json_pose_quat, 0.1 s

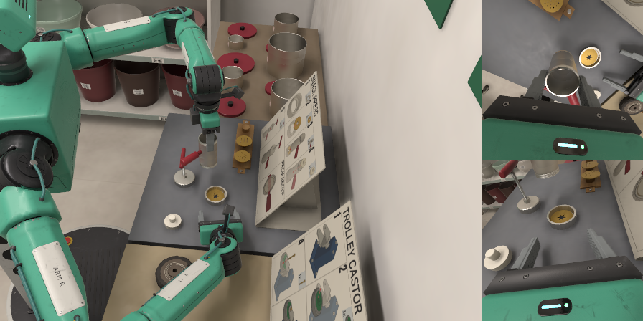R 510 -190 26, 5 92 -40, 100 -5 -1, 84. L 503 -26 164, 0 1 -100, 8 -100 -1, 54. Camera 404 -907 979, 16 69 -71, 98 -18 4
{"right": {"position": [0.510, -0.190, 0.026], "rotation": [0.380, -0.609, -0.573, -0.395], "gripper": 0.084}, "left": {"position": [0.503, -0.026, 0.164], "rotation": [0.005, -0.999, -0.040, 0.002], "gripper": 0.054}}

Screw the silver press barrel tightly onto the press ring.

{"left": {"position": [0.497, -0.067, 0.145], "rotation": [0.002, -1.000, 0.012, 0.006], "gripper": 0.044}}
